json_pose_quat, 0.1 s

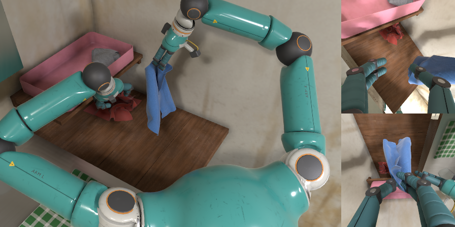R 489 15 1242, 31 28 -91, -68 73 0, 0, tips 0 -2 146, 12 4 147, -12 7 148. L 493 166 1133, 55 -23 -80, 4 -95 30, 50, tips 0 34 146, 12 -33 147, -12 -33 147. Base. Camera -356 243 1848, 70 -22 -68, -28 -96 2
{"right": {"position": [0.489, 0.015, 1.242], "rotation": [0.198, -0.358, 0.909, 0.077], "gripper": 0.000, "thumb": [0.000, -0.002, 0.146], "index": [0.012, 0.004, 0.147], "middle": [-0.012, 0.007, 0.148]}, "left": {"position": [0.493, 0.166, 1.133], "rotation": [0.140, 0.947, 0.062, 0.282], "gripper": 0.050, "thumb": [0.000, 0.034, 0.146], "index": [0.012, -0.033, 0.147], "middle": [-0.012, -0.033, 0.147]}, "base": [0.000, 0.000, 0.000]}

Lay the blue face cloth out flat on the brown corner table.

{"right": {"thumb": [0.000, 0.016, 0.135], "index": [0.012, -0.012, 0.140], "middle": [-0.012, -0.008, 0.140]}, "left": {"position": [0.484, 0.175, 1.138], "index": [0.012, -0.034, 0.147], "middle": [-0.012, -0.034, 0.147]}}
